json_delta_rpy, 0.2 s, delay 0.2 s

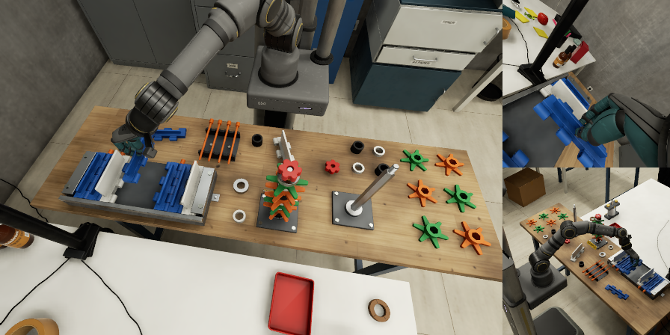R 518 -333 133, -3 -6 -100, 4 -100 6, 1, tips 13 33 104, 17 47 105, 3 47 105. Base. Camera 818 16 652, -50 -8 -86, -15 99 0

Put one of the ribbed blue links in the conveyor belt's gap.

{"arm": {"position": {"x": 2.3, "y": -3.4, "z": -20.0}, "grip": 0.00}}
